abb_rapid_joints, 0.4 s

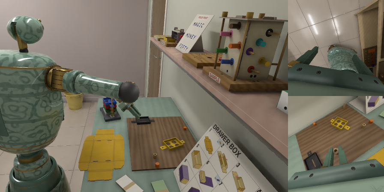R joints 80 89 -94 137 91 -135 3, 326 -505 933, 9 -70 -71, -99 -12 0, 16. L joints 7 -3 -9 111 51 -141 63, 371 178 725, 0 0 -100, 0 -100 0, 110. Torso joints 297. Base. Camera -586 -897 1482, 85 34 -40, 38 -92 4
T_ROB_R: MoveAbsJ [80.2,88.8,-93.7,136.7,90.9,-135.4,3.2], vmax, fine, tool0;
T_ROB_R: g_MoveTo 15.5;
T_ROB_L: MoveAbsJ [6.8,-3.4,-9.2,111.2,51.1,-141.5,62.8], vmax, fine, tool0;
T_ROB_L: g_MoveTo 110.0;
Set_torso [297.3];
Set_base [0.0,0.0,0.0];

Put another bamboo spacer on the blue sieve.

T_ROB_R: MoveAbsJ [89.8,74.9,-95.7,137.0,106.0,-149.4,11.7], vmax, fine, tool0;
T_ROB_R: g_MoveTo 0.4;
T_ROB_L: MoveAbsJ [6.8,-3.5,-9.1,111.3,51.2,-141.7,62.8], vmax, fine, tool0;
Set_base [0.0,-0.2,0.0];
